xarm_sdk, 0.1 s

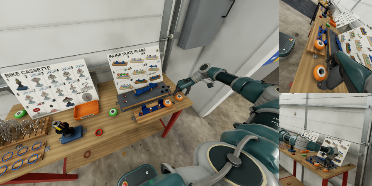R 429 -489 45, 0 0 -100, 36 93 0, 47, tips 16 4 124, 15 89 126, 6 44 74, -10 40 66, -21 39 60. Base. Head -23 48. Camera 125 -37 567, 62 -26 -74, -39 -92 0
arm.set_servo_cartesian([428.8, -488.9, 44.7, -179.9, -0.3, 158.6])
arm.set_gripper_position(420)
arm.move_thumb(15.5, 4.1, 124.4)
arm.move_index(14.8, 89.3, 125.7)
arm.move_middle(6.4, 43.7, 73.9)
arm.move_ring(-9.9, 40.0, 66.2)
arm.move_little(-21.1, 39.2, 59.5)
base.move(0.0, 0.0, 0.0)
head.move(-22.7, 47.8)

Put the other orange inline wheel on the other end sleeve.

arm.set_servo_cartesian([429.3, -488.8, 41.8, -179.9, -0.2, 158.6])
arm.set_gripper_position(422)
arm.move_thumb(15.5, 4.2, 124.4)
arm.move_index(14.9, 89.5, 125.7)
arm.move_middle(6.4, 43.9, 74.3)
arm.move_ring(-9.9, 39.9, 65.7)
arm.move_little(-21.7, 39.3, 59.0)
base.move(0.1, 0.0, 0.0)
head.move(-22.5, 47.8)
